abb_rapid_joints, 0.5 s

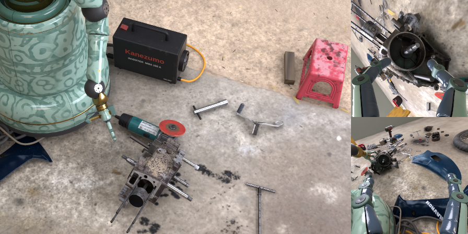R joints 10 25 -5 90 105 -66 -1, 373 -117 391, 29 93 -24, 93 -34 -16, 83, tips 0 -50 96, 0 49 97. L joints -7 14 9 76 -38 -26 71, 253 386 220, 43 52 -74, -64 -41 -65, 44, tips 0 27 97, 0 -27 97. Torso joints 9. Camera 1202 845 1741, -58 -15 -80, -32 95 5
T_ROB_R: MoveAbsJ [9.7,25.4,-4.6,89.6,105.5,-65.9,-0.9], vmax, fine, tool0;
T_ROB_R: g_MoveTo 83.2;
T_ROB_R: Set_thumb [0.0,-49.5,96.4];
T_ROB_R: Set_index [0.0,49.0,96.9];
T_ROB_L: MoveAbsJ [-6.7,14.2,9.3,76.3,-38.0,-26.1,70.8], vmax, fine, tool0;
T_ROB_L: g_MoveTo 43.6;
T_ROB_L: Set_thumb [0.0,27.4,96.7];
T_ROB_L: Set_index [0.0,-27.1,96.8];
Set_torso [8.8];

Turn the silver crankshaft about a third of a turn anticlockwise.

T_ROB_L: MoveAbsJ [-13.5,14.3,8.1,89.1,-33.1,-32.7,67.3], vmax, fine, tool0;
T_ROB_L: g_MoveTo 44.0;
T_ROB_L: Set_thumb [0.0,27.0,96.7];
T_ROB_L: Set_index [0.0,-26.9,96.8];
